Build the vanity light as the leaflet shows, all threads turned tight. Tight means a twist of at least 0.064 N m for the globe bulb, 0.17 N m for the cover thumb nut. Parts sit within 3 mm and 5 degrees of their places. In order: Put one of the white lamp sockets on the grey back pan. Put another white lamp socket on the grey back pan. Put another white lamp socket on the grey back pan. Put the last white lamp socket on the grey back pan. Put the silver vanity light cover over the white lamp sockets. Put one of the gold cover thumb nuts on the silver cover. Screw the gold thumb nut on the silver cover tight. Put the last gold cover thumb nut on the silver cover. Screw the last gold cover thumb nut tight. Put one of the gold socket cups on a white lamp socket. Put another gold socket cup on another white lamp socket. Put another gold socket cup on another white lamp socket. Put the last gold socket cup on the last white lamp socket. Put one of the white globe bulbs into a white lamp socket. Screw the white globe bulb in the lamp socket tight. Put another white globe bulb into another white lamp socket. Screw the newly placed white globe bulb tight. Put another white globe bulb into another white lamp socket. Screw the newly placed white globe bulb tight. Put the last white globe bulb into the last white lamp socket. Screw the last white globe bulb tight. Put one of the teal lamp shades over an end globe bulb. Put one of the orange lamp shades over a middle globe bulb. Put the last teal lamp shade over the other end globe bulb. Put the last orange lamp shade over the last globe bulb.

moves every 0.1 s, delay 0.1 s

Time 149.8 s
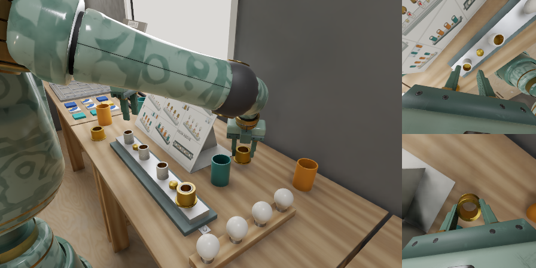C528 R535612428503598520599500488046e514532352 L443591444500600500467500406037e379515471

R481442490500494501500
R467455482499487501500
R455471475499481500500
R447488470499479500500
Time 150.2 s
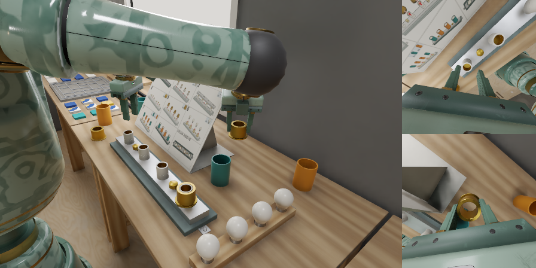C528 R527589424501598520600500498046e520520341 L443591444500600500467500406037e379515471

R443501468499478501500
R443509468499478501500
R443513468499479501500
R446516470500479501500
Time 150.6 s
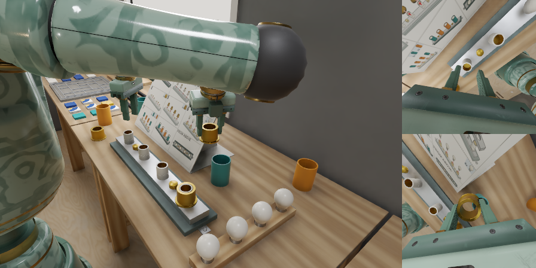C528 R504587410495598519596499529046e522518330 L443591444500600500467500406037e379515471

R453517473500481501500
R467516481499487501500
R481514489499494501500
R492509496
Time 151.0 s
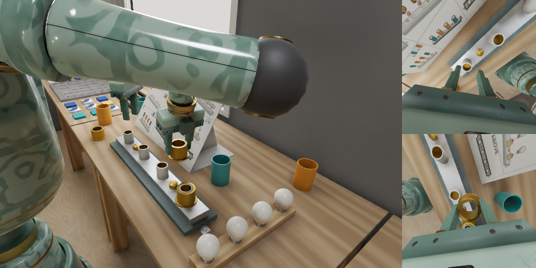C528 R485594399490598517585500553046e521522326 L443591444500600500467500406037e379515471

hold
hold
hold
R494502502498500503500
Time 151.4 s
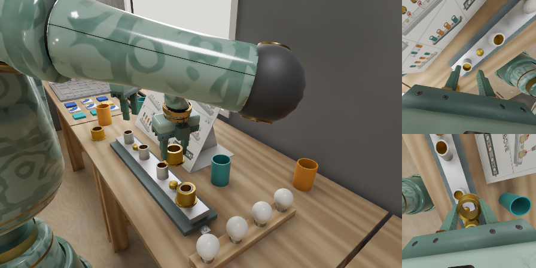C528 R483597398489598516584500554046e521523326 L443591444500600500467500406037e379515471

R487505505495500507500
R483507507493500510500
R482508508493500510500
R488508505496500506500
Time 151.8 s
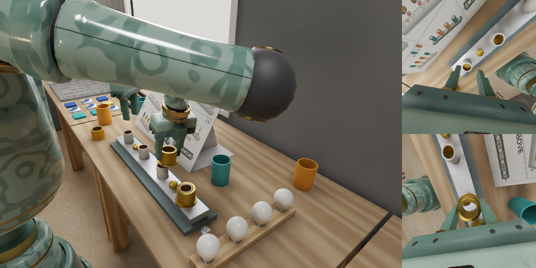C528 R477599400478597508583514554046e521525331 L443591444500600500467500406037e379515471

R495507501
R497505498501500500500
R495503496502500498500
R496502497504500493500
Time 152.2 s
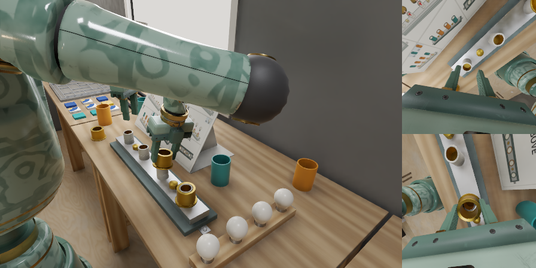C528 R474602400475597507583517553046e520528335 L443591444500600500467500406037e379515471

R498503499506500490500
R499505500505500492500
R500507500504500495500e499501502
R500512499502500497500
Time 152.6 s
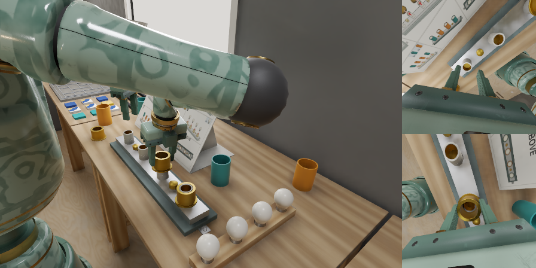C528 R474604400487598514584504554046e519529334 L443591444500600500467500406037e379515471

R500516499
R500517500
R500514500
R500507499
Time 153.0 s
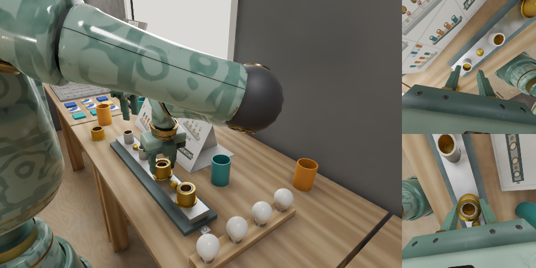C528 R474611400488598515584502554046e518531335 L443591444500600500467500406037e379515471

R499502499
hold
hold
R500501499499500500514 L490504505500499500534
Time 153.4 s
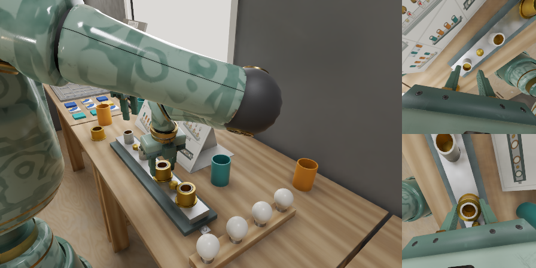C528 R474612400489598516584501554046e518532335 L443591444500600500467500406037e379515471

L479509512500497500500
L465514520500495500500
R499497500 L454519527500493500500
R499487500 L448522530500492500500
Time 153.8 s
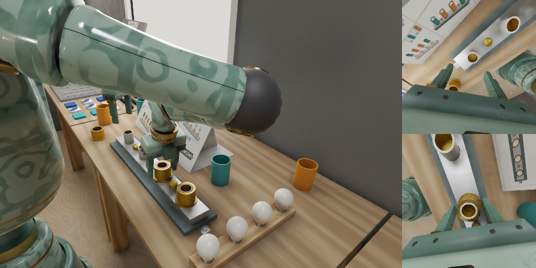C528 R474612400489598515584501554060e518532335 L431596450500600500473500404071e370517474

R499474500 L446522531500492500500e445506507
R500459500498500499500 L448522530500492500500
R500451499495500497500 L453522527500493500500
R501460497490500493500 L467520519500496500500
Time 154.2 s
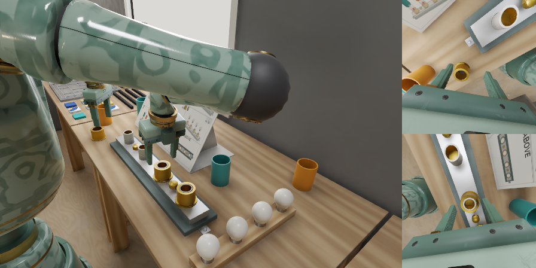C528 R474599400490599513584501554060e520527335 L409606463500600500485500401071e346520477

R502477497488500491500 L482516511501498500500
R502490498491500494500 L493509505
hold
hold
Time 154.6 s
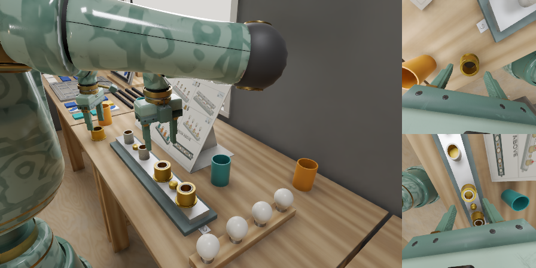C528 R475590399500600500584500554060e520519344 L401612468500600500487500401071e337523476

hold
hold
hold
R499500500
R499501500
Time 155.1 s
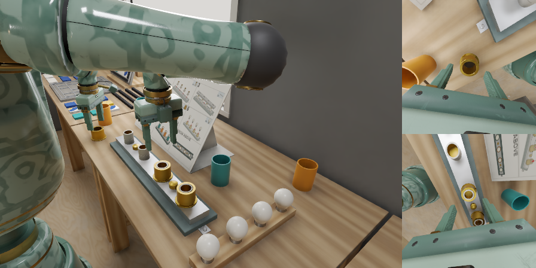C528 R475590399500600500584500554060e520519344 L401611467500600500487500401071e337523476

hold
hold
hold
L500510499
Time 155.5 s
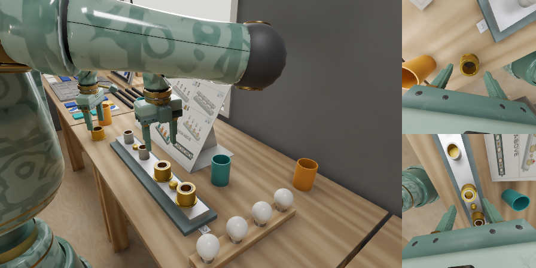C528 R474590399500600500584500554060e520519344 L401611467500600500487500401071e337523476

L500521499
L499524499
L499519500500500500460
L500511500500500500460
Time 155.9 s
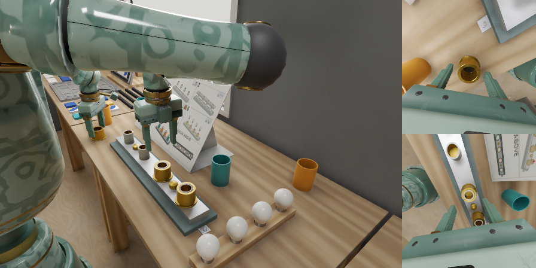C528 R474590399500600500584500554060e520519344 L401620467500600500487500401071e339527475

L500503500500500500460
L500501500500500500490
L500500499500500500490
L501492499500500500490
L504481497
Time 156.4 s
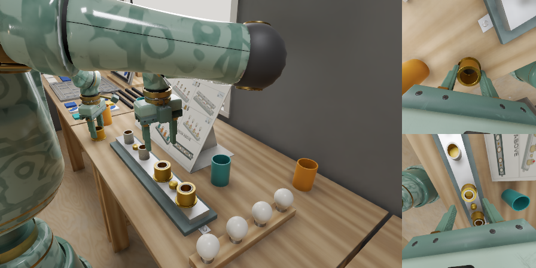C528 R474590399500600500584500554060e520519344 L401621467500600500487500401046e340529475

L516471490
L528467483
L538465477
L542467475e541483502
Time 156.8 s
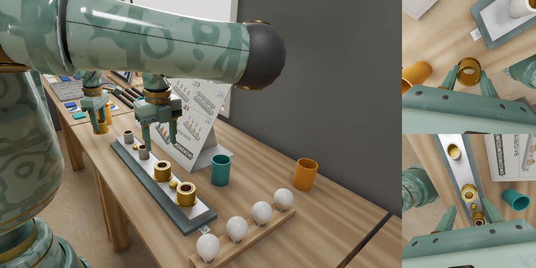C528 R474590399500600500584500554060e520519344 L408610463500600500487500401046e344524476

L540470475e542483499
L535474478e538487496
L526485484e527493496
L516497491
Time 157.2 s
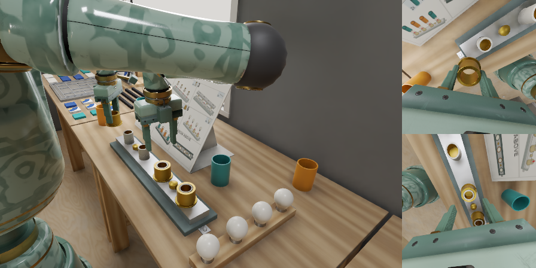C528 R474590399500600500584500554060e520519344 L425597453500600500487500401046e362517476

L507501495
hold
hold
hold
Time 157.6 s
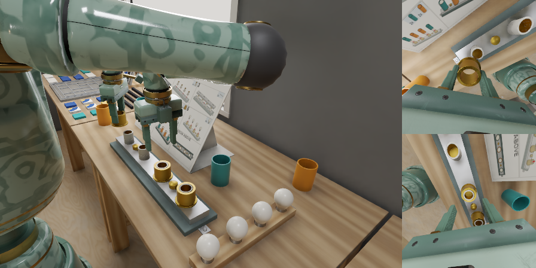C528 R474590399500600500584500554060e520519344 L430597451500600500487500401046e366517475

L506503498496500501500
L513506495491500501500
L518508493489500501500
L519509492489500502500
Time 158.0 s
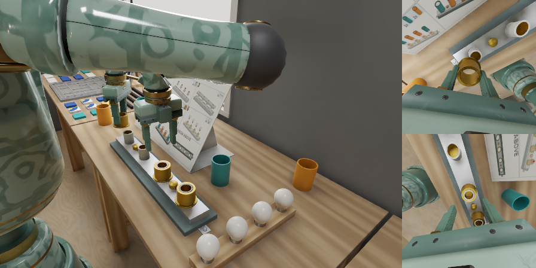C528 R474590399500600500584500554060e520519344 L433598450499600494487494401046e368519474

L512509495493500501500
L503509498
L499505497501500499500
L499503495503500499500
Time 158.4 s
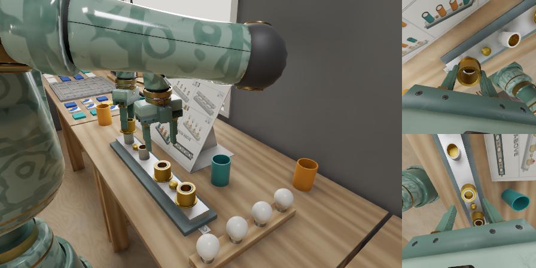C528 R475590399500600500584500554060e520519344 L438602448497598483488483402046e373524472

L499502495507500499500
L499503497511500499500
L500505499510500499500
L500508500507500499500
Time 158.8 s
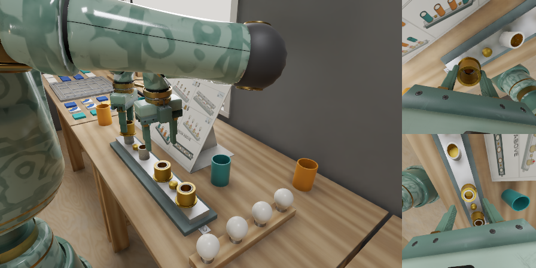C528 R474590399500600500584500554060e520519344 L438604446499600493487493401046e374523472

L499512500
L499516500501500500500
L499517500
L500514500
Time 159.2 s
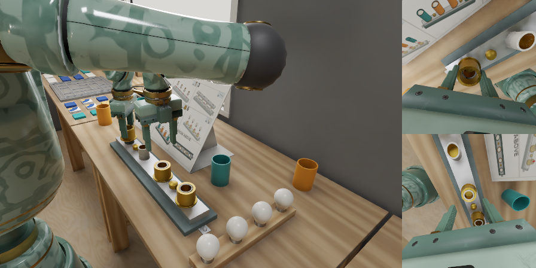C528 R474590399500600500584500554060e520519344 L438609446499600499487499401046e376526470

L500508499
hold
hold
L499502500500500500514
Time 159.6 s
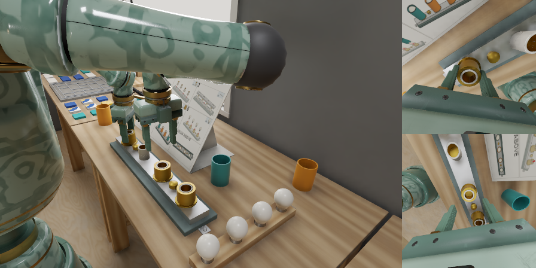C528 R474590399500600500584500554060e520519344 L438613446499600500487500401046e376528469

hold
hold
hold
L500497500500499500500
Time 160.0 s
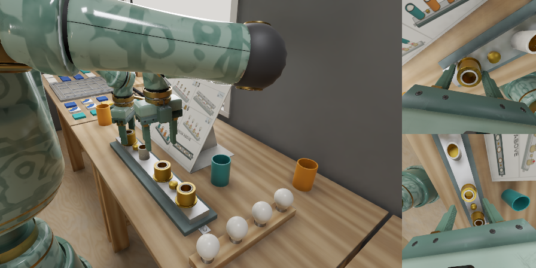C528 R474590399500600500584500554060e520519344 L438613446499600500487500401060e376529469

L500490500500494500500
L499480500500489500500
L494470505499483500500e492475509
L488466511499479500511
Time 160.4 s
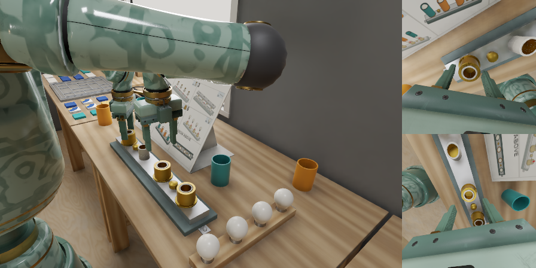C528 R474590399500600500584500554060e520519344 L437607447499600500499500400060e375526470

L487473512500482500500
L490483509500488500500
L495491505500494501500
hold
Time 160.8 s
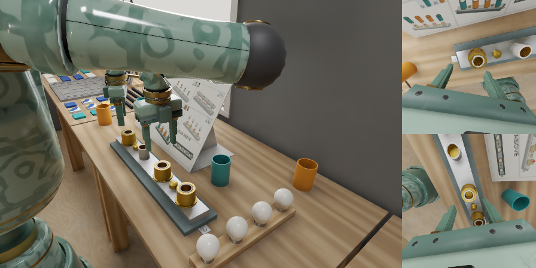C528 R474590399500600500584500554060e520519344 L433597451500600499522499403071e369517474

L500500500500500500500
hold
hold
hold
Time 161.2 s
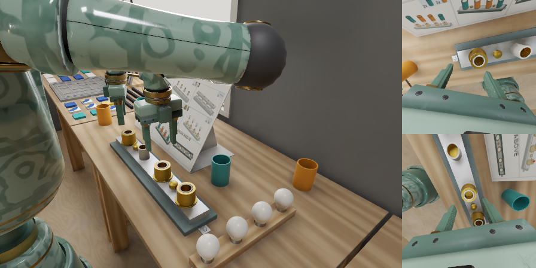C528 R474590399500600500584500554060e520519344 L433597451500600499523499403071e369516474

B500502494
B501505484
B502509472
B503513461
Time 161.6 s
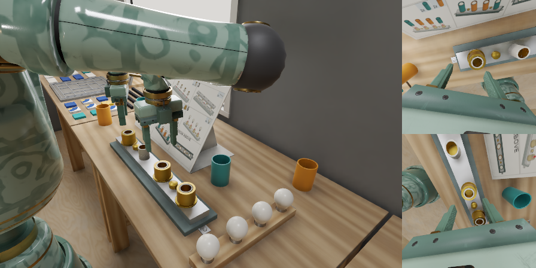C528 R475590397500600500586500551060e519519342 L435597451500600499520499402071e371516475

B503517451
B504519443
B505521435
B506523430
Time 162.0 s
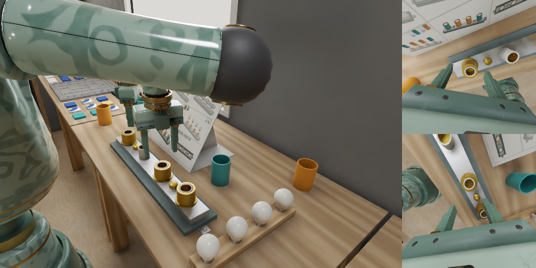C528 R476590389500600500593500537060e512519329 L444597448499600499504499400071e384516482

B506525425
B506525423
L499499500 B506525423
B506525424
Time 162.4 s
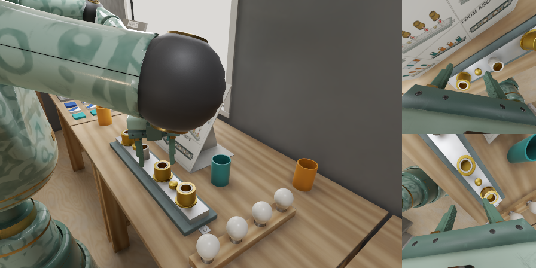C528 R475590377500600500599500515060e497519311 L458597442499600499481499402071e407516489

B505524427
B505523431
B505521437
B504518446
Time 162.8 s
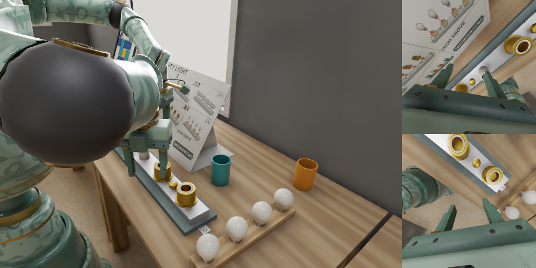C528 R471590366500600500600500493060e478519296 L469597433499600500460499408071e430516490

B503515455
B503511464
B502508476
B501504487
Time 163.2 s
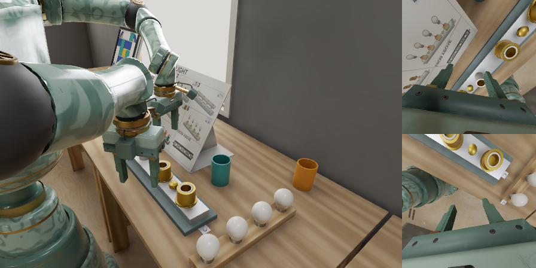C528 R468590360500600500598500480060e464519290 L475597427499600500449499414071e444516488

hold
hold
hold
hold
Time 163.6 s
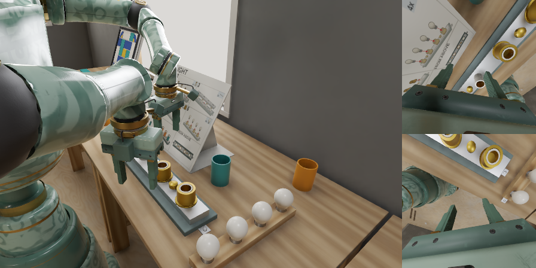C528 R468590359500600500598500479060e462519289 L476597426499600500447499415071e447516487

L499493508500496500500
L498486518500491500500
L497477530500484500500
L497469540500479500500
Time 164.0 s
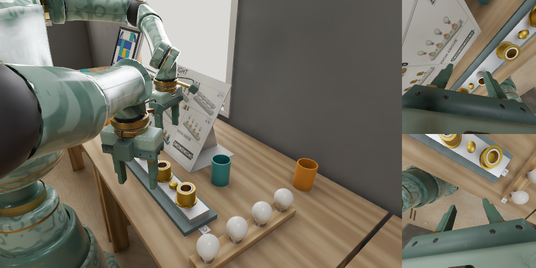C528 R468590359500600500598500479060e462519289 L475593432499600500456499410071e445514491

L496465546500476500500
L496463549500474500500
L496462550500474501500
L496462550500474501500
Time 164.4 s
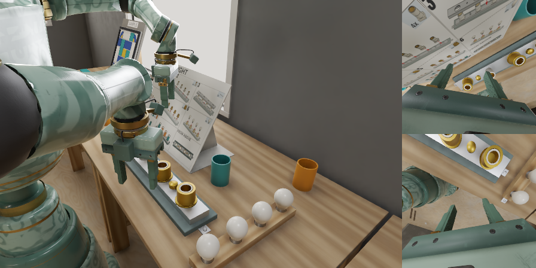C528 R468590359500600500598500479060e462519289 L474577452500600499491499400071e433504506

L496463551501473501500
Re500500500 L496465553501473501500e464482521
L496468554500472500500e464486518
L495471557500471500500
